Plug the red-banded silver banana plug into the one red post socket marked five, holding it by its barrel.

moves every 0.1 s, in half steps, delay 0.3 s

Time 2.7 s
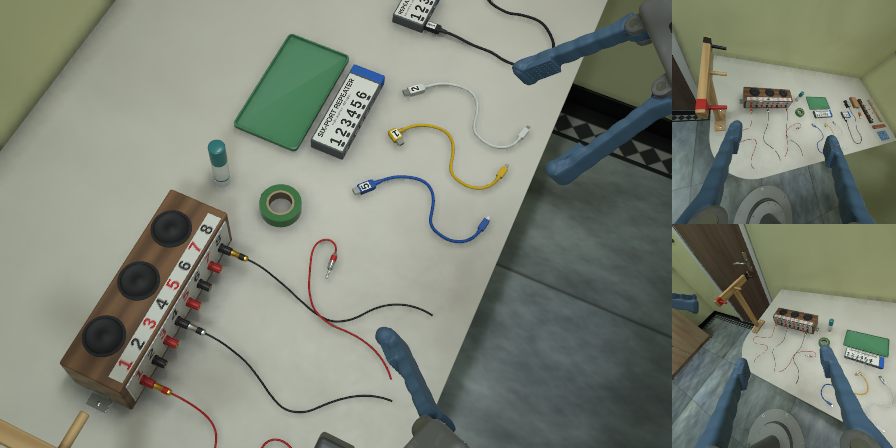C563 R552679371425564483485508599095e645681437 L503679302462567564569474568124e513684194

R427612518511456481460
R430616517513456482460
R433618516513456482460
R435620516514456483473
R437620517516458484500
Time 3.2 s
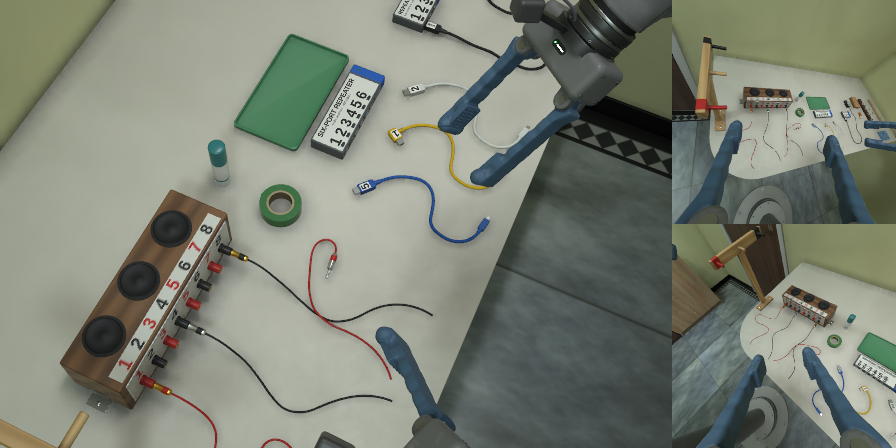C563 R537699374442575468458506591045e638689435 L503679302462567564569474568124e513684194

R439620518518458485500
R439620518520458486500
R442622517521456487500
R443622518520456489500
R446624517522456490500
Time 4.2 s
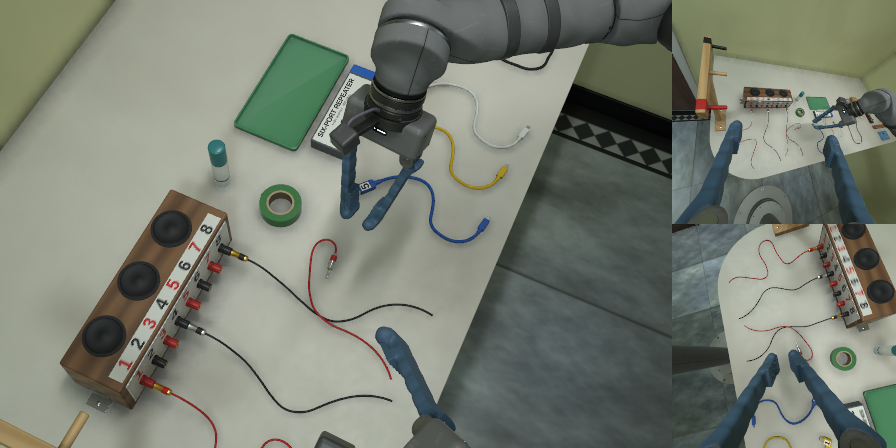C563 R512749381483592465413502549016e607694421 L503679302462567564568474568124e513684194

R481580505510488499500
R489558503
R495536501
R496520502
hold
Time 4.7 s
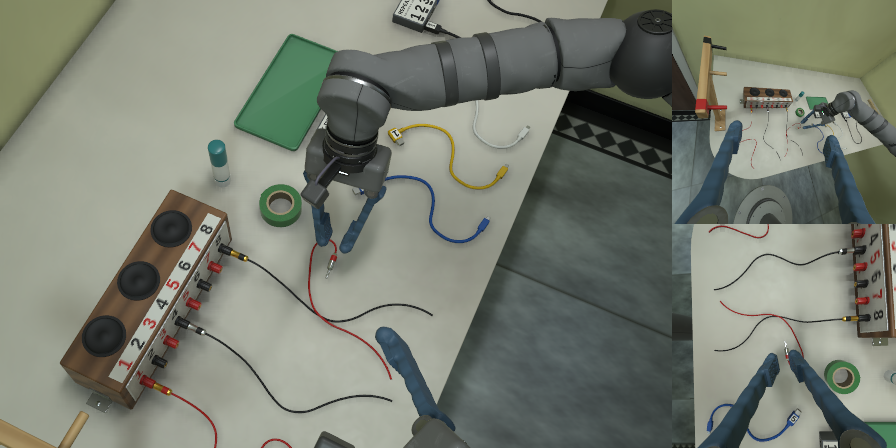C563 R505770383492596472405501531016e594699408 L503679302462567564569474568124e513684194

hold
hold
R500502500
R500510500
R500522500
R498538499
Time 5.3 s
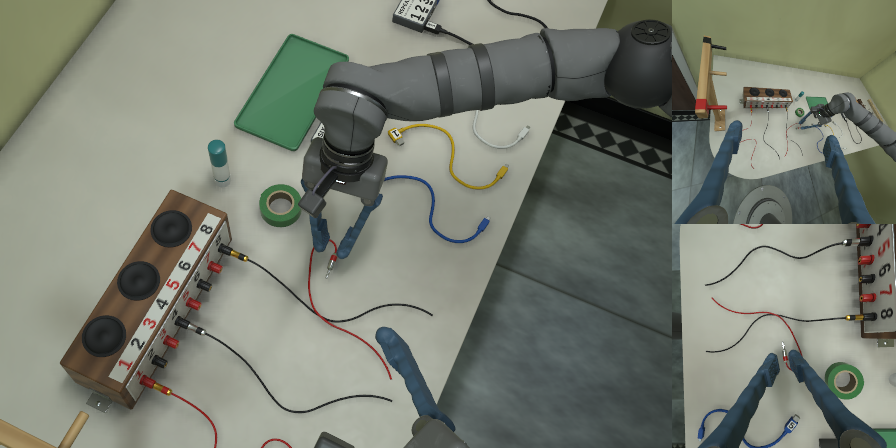C563 R505774383491596473405500531016e593701407 L503679302462567564569474568124e513684194

R498550499
R498552499
R500546500
R500538500
R500534500
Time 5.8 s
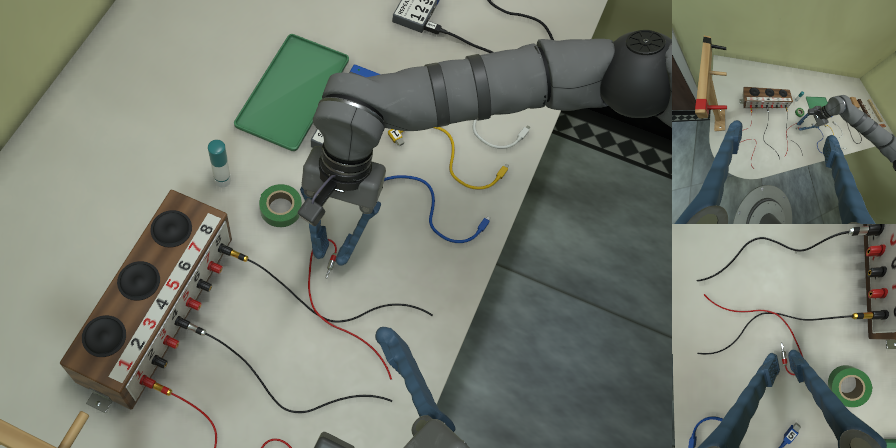C563 R505780383492596473405500531016e592703405 L503679302462567564569474568124e513684194

R500524500
hold
R500518500500500500492
hold
hold
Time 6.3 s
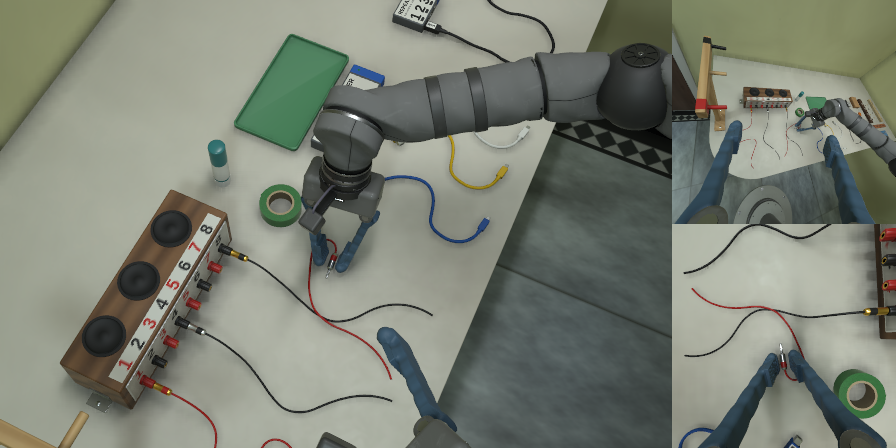C563 R505785383491596473405500531016e592706403 L503679302462567564569474568124e513684194

hold
hold
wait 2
R501516498500500500496
hold
hold
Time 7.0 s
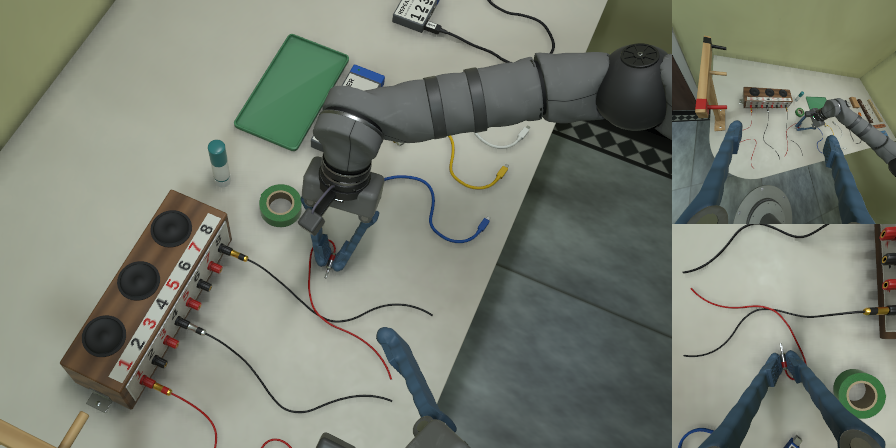C563 R504786383491596474405500532007e592706403 L503679302462567564569474568124e514684194

hold
R501504498
R501494498
R501482498
R499470497
R496458495499510502500
R493454489498524499500
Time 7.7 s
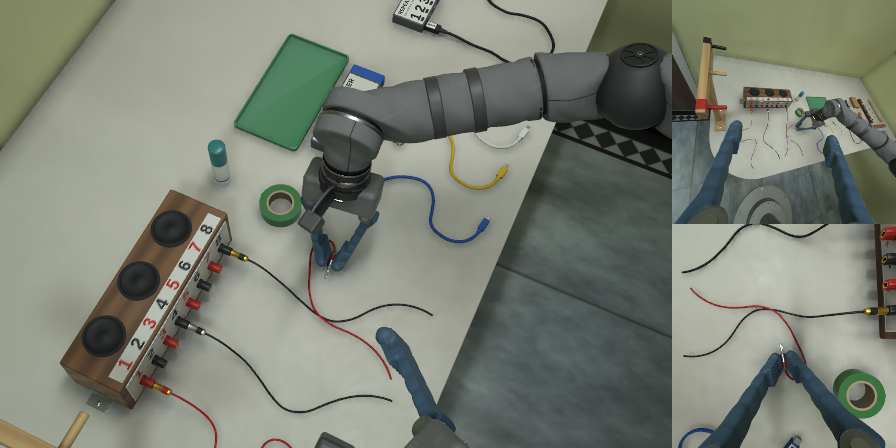C563 R504786383491596474405500532007e592706403 L503679302462567564569474568124e514684194

R489456480498536496500
R483462474497542494500
R479472469493544492500
R478478466493546492500
R479484469492546491500
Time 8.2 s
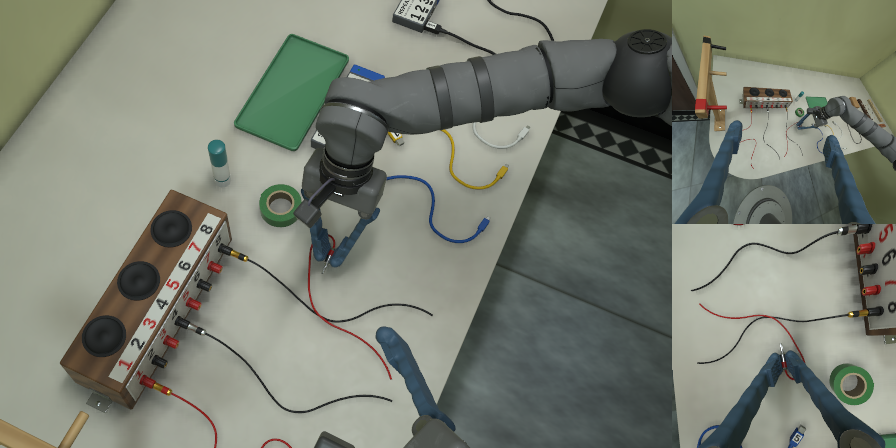C563 R504778382489596474409500541007e593703406 L503679302462567564569474568124e513684194

R479488469492546491500
R480492470490546490500e487512479
R480494470489546491500
R479496472489546491500
R479496472488546493500
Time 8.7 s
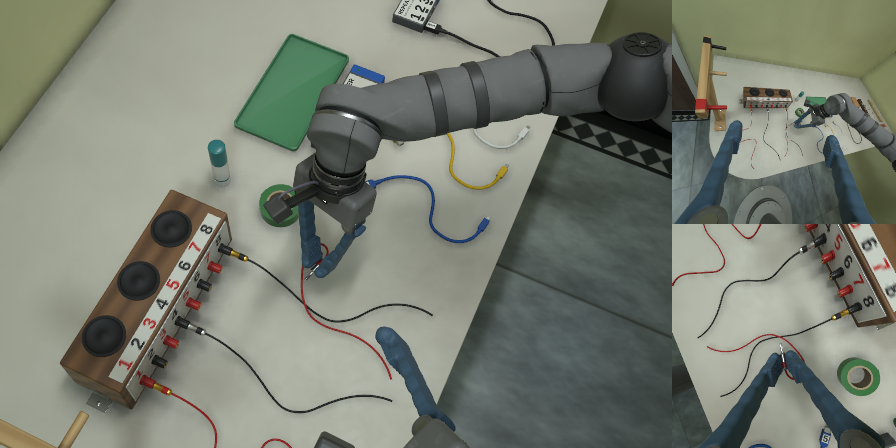C563 R499773375487596474427508568007e590703403 L503679302462567564569474568124e513684194

R478498474488546493500
R478498474487546495500
R477498473485546494500
R477500473484546495500
R476502474484546495500
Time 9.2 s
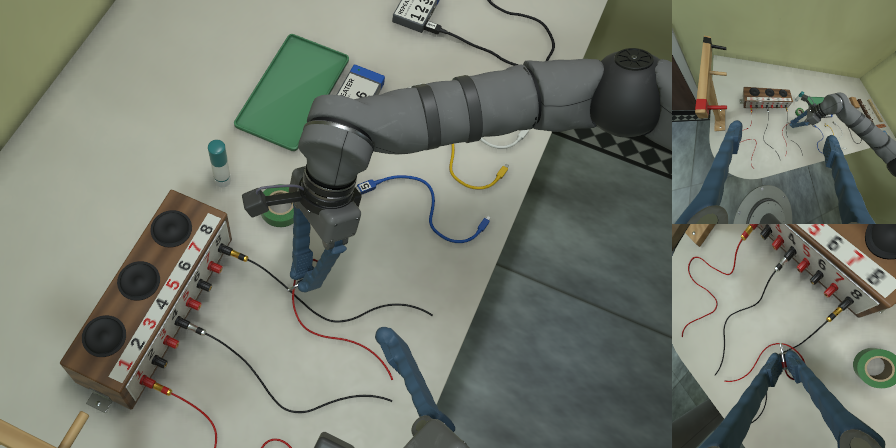C563 R495773369483594471454519587007e589705399 L503679302462567564569474568124e513684194

R475502476485546498500
R473500475485544498500
R473502475484546500500
R470504476486546501500
R467506476485546503500
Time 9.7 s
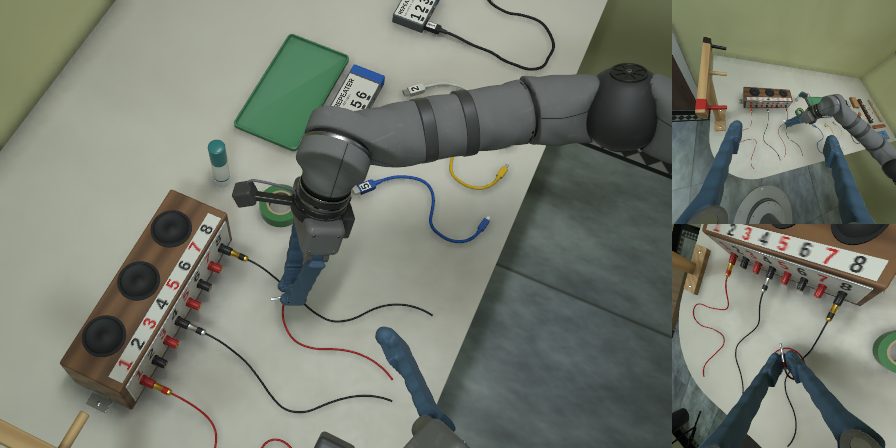C563 R490772364477592467485530594007e588709397 L503679302462567564569474568124e513684194

R466506475485546503500
R462508478485546505500
R458510480488544505500
R452512484488540505500
R447514492494530503500
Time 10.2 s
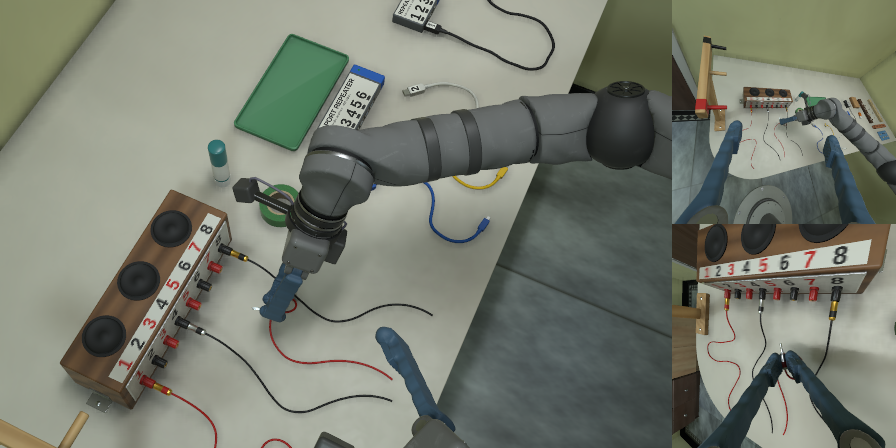C563 R484773359466588467515540590007e589714394 L503679302462567564569474568124e513684194

R446516501496520502500
R453512505
R465506508
R480504507
R490502506
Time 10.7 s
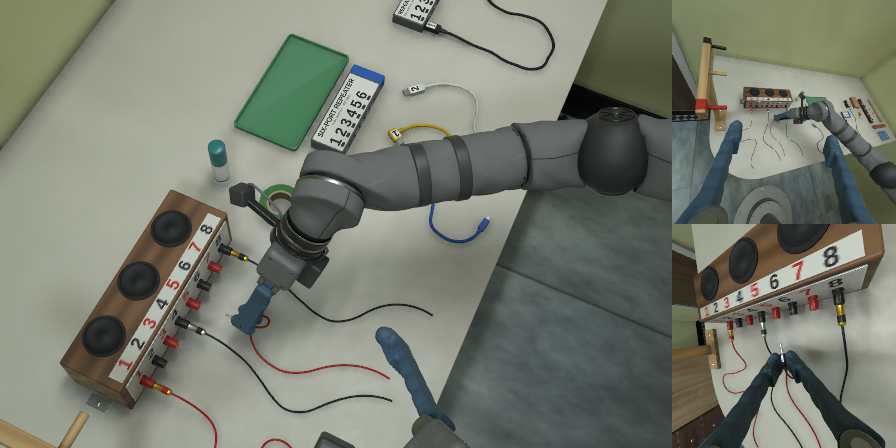C563 R474776356456585470536547581007e586717387 L503679302462567564569474568124e513684194

hold
hold
hold
R494500503500502500506
R487500506
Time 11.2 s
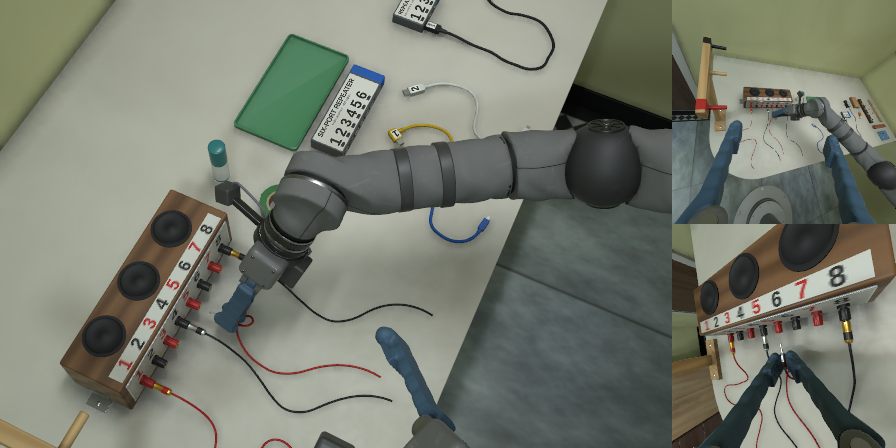C563 R470777357455585471537547580007e582715382 L503679302462567564569474568124e513684194

R483498509
R483498509
R486498508
R489500507
R490502506
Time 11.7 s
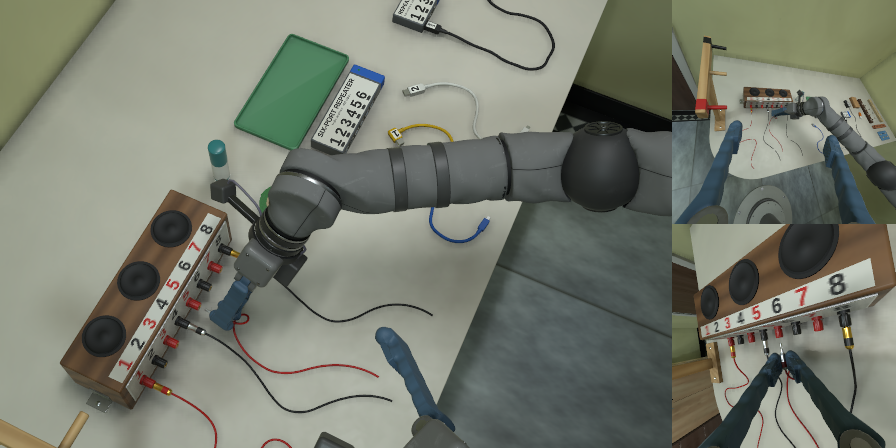C563 R468777358455585471538547580007e581714380 L503679302462567564569474568124e513684194

R488500505
R488500505
R487500506
R487500506
R486498508
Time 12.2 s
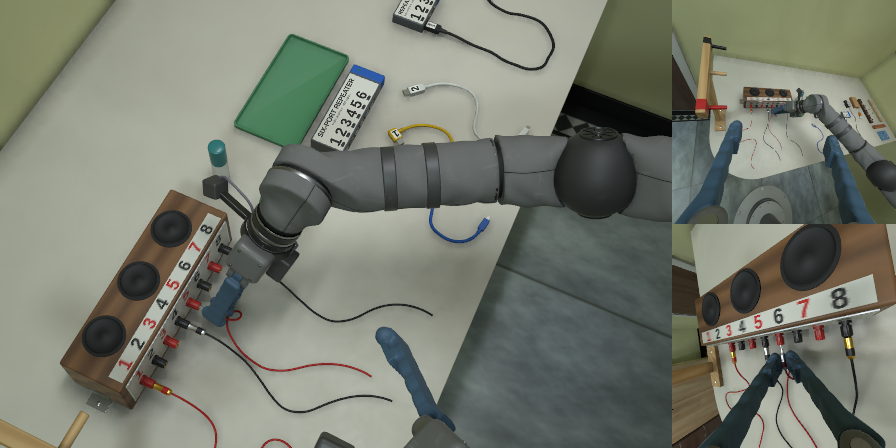C563 R466777359455585471538547580007e578711377 L503679302462567564569474568124e513684194

hold
hold
hold
R495500504
hold
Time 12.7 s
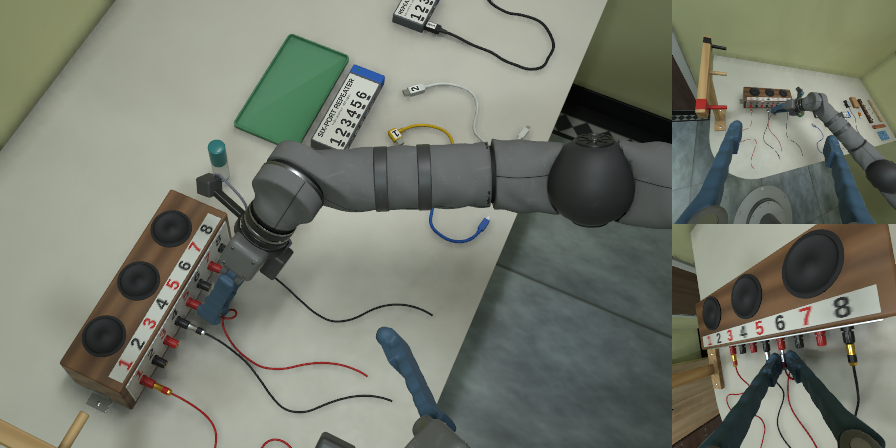C563 R464777360455585471538547580007e575708372 L503679302462567564569474568124e513684194

hold
R498500503502500501510
R499500502502500501508
R499502502510504503500
R500504500516506505500
R504506498520506505500
R503506495520506505500
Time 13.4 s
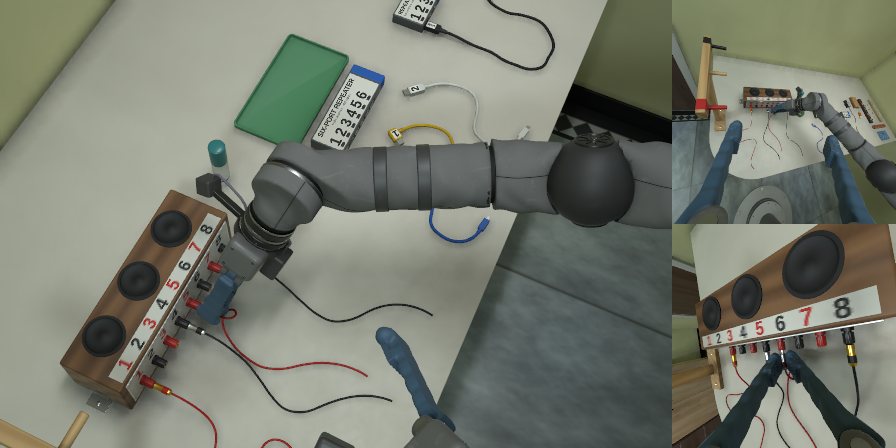C563 R464777360455585471538547580007e575708372 L503679302462567564569474568124e513684194

R504504498514504504500
R502502497508502502500
hold
R500500500502500501485
hold
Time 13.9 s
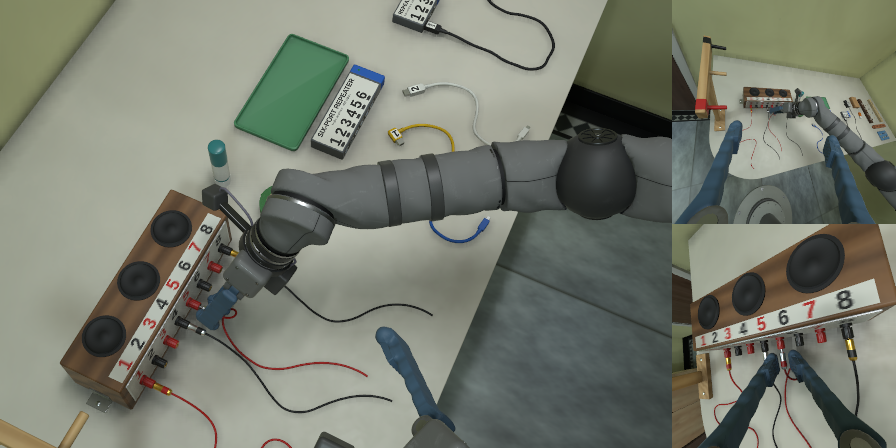C563 R464778360452586484540538584015e578712377 L503679302462567564569474568124e514684194

R500500500500500500500
hold
hold
hold
hold
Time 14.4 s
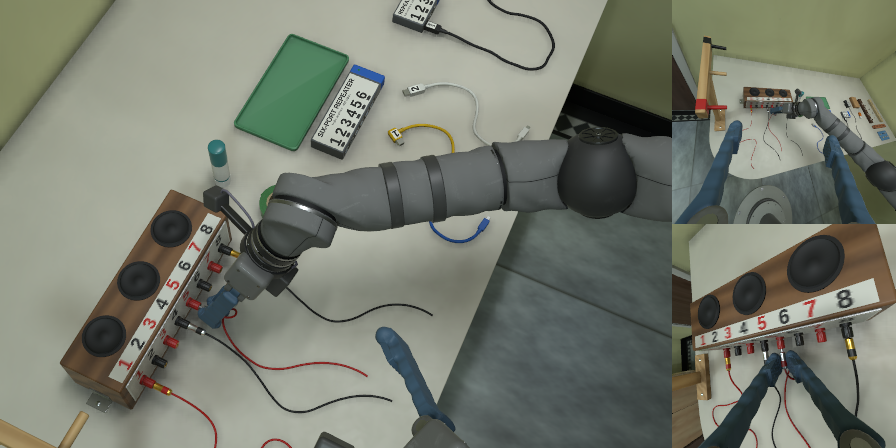C563 R464778360451586485539537584008e579712377 L503679302462567564569474568124e513684194

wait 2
R499500502
R496500502
R490500506
R484500507
R480500511
R479498513
R479498513
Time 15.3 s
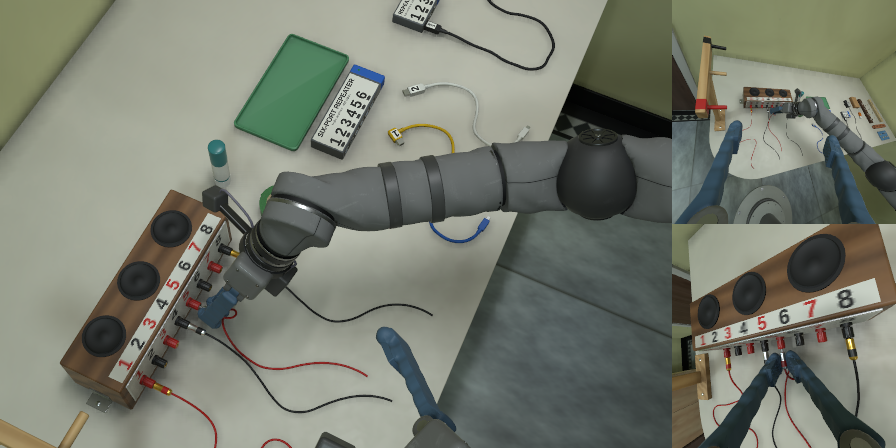C563 R464778359452586484540538584007e578712376 L503679302462567564569474568124e513684194

hold
R492498507
R495498504
hold
hold
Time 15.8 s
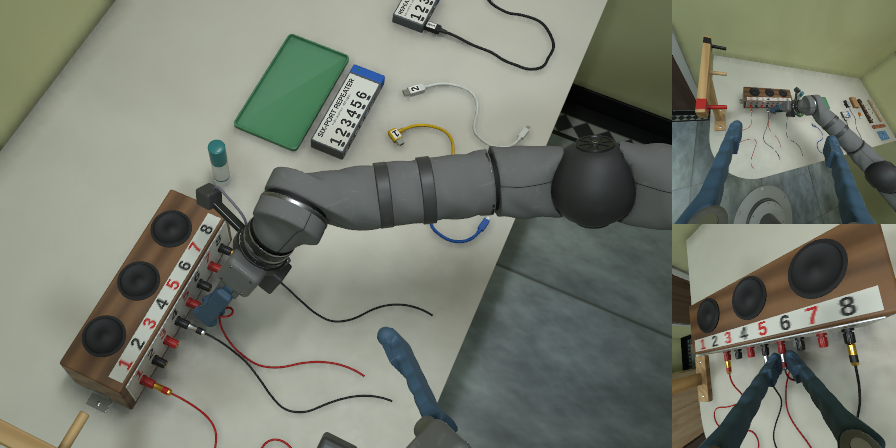C563 R463778360453587484540538584007e576709373 L503679302462567564569474568124e513684194

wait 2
R499498502
R502500501
hold
R502500501500500500510
R502500501500500500509
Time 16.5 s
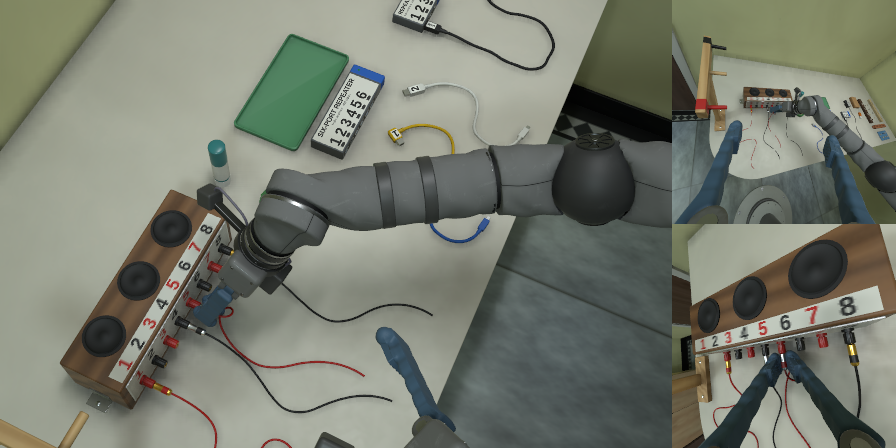C563 R463778360452586484540537584007e577710374 L503679302462567564569474568124e514684194

R499498502
hold
R499496502
R505488503
R512474507502502501540e517510531
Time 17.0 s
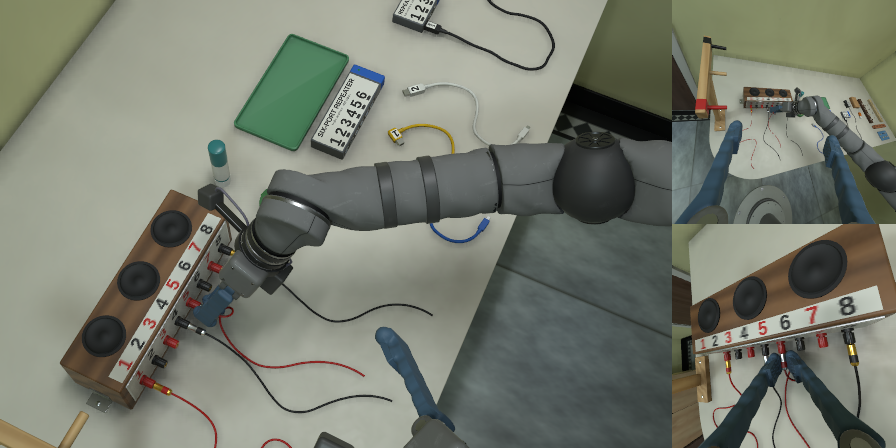C563 R463778360451586484539537584016e577711375 L503679302462567564569474568124e513684194

R526450511506504506540
R540430511509506512540e552510597
R557418510517508519540e563490622
R572422503519510523527e566474621
R577436491519510523500e558466603
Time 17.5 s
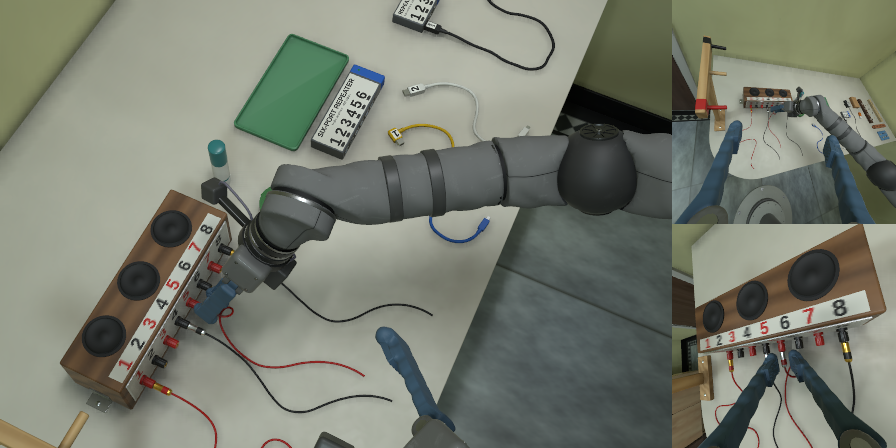C563 R464774361451586486540537584020e579712379 L503679302462567564569474568124e514684194

R573452489517508519500e546464580
R557468489513506514500e532466553
R540480491508504509500e519472534
R523490492e510482519
R511494497501502503500e504490509
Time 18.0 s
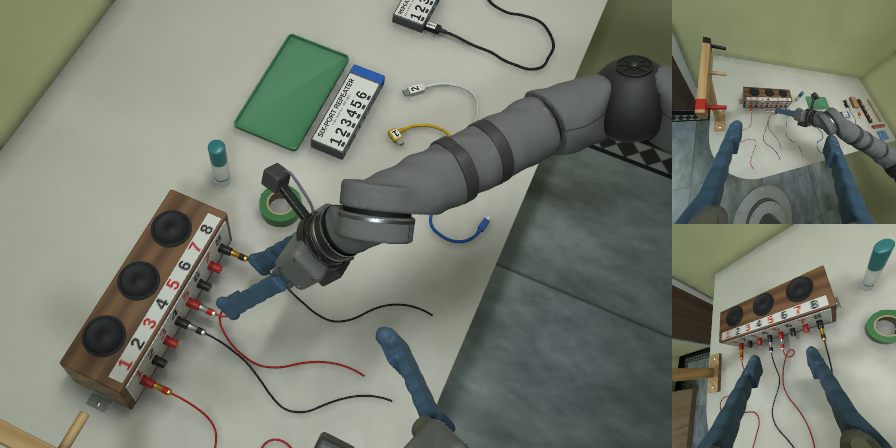C563 R477759362437578500540532586070e591708401 L503679302462567564569474568124e514684194

hold
hold
hold
hold
hold
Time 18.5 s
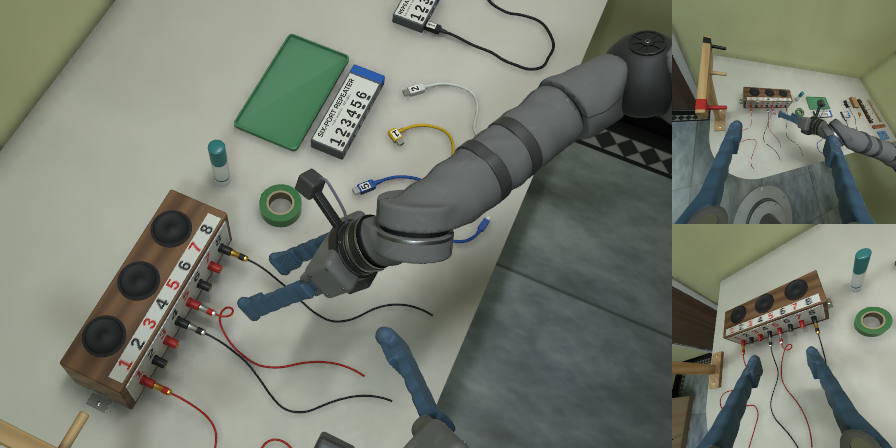C563 R482756361434575505541531586070e594704406 L503679302462567564569474568124e514684194

hold
hold
hold
hold
hold
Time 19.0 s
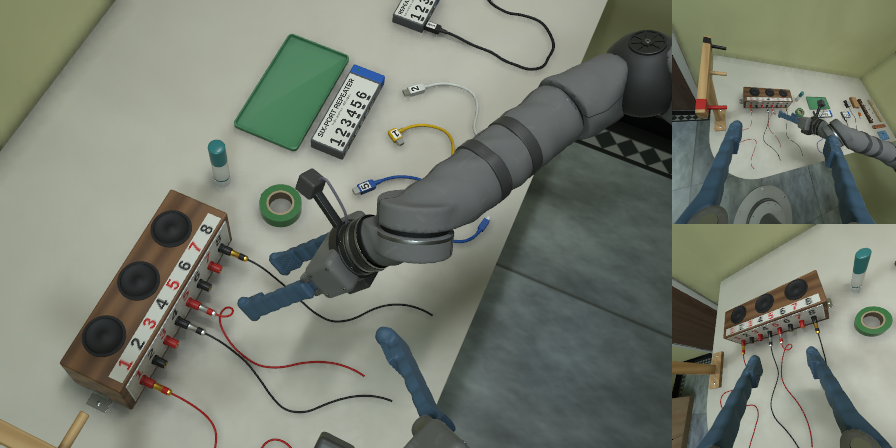C563 R482756361434575504541531586070e594704406 L503679302462567564569474568124e513684194

hold
hold
hold
hold
hold
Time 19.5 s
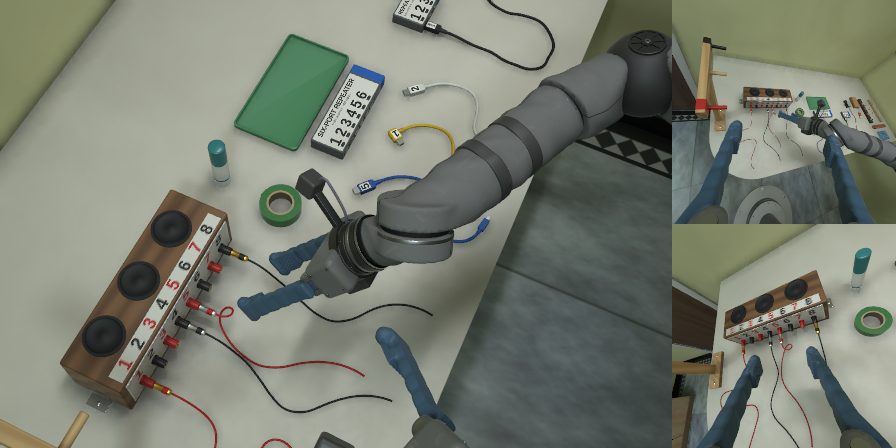C563 R482756361434575504541531586070e594704406 L503679302462567564569474568124e513684194

done
